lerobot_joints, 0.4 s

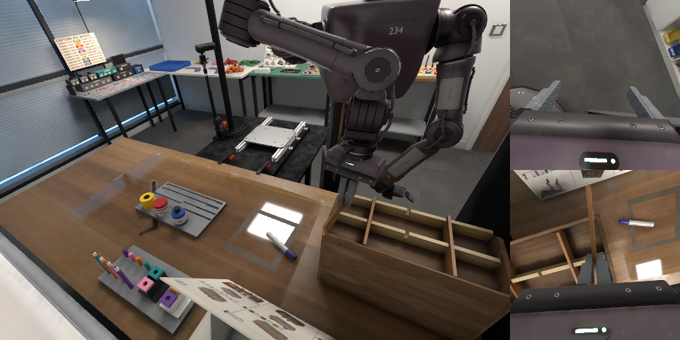R joints 113 28 -117 104 -72 7 19, 491 -135 1170, 13 -9 -99, -58 -82 0, 5. L joints 19 8 -124 50 -68 -44 125, 18 271 723, -20 66 -72, 71 61 36, 110. Torso joints 943. Base. Camera 906 -270 1576, -79 -13 -60, -9 99 -10
{"right_j1.pos": 112.9, "right_j2.pos": 28.1, "right_j3.pos": -117.4, "right_j4.pos": 104.3, "right_j5.pos": -72.3, "right_j6.pos": 6.8, "right_j7.pos": 19.0, "right_grip.pos": 5, "left_j1.pos": 18.9, "left_j2.pos": 8.1, "left_j3.pos": -124.1, "left_j4.pos": 50.2, "left_j5.pos": -67.9, "left_j6.pos": -43.7, "left_j7.pos": 125.1, "left_grip.pos": 100, "t1.pos": 942.5, "forward.pos": 0.0, "left.pos": 0.0, "turn_left.pos": 0.0}

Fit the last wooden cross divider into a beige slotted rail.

{"right_j1.pos": 112.8, "right_j2.pos": 12.9, "right_j3.pos": -117.2, "right_j4.pos": 98.5, "right_j5.pos": -68.7, "right_j6.pos": 9.4, "right_j7.pos": 19.1, "right_grip.pos": 0, "left_j1.pos": 18.8, "left_j2.pos": 7.8, "left_j3.pos": -124.2, "left_j4.pos": 49.6, "left_j5.pos": -67.6, "left_j6.pos": -43.5, "left_j7.pos": 124.7, "left_grip.pos": 100, "t1.pos": 944.1, "forward.pos": -0.2, "left.pos": 0.1, "turn_left.pos": 0.0}
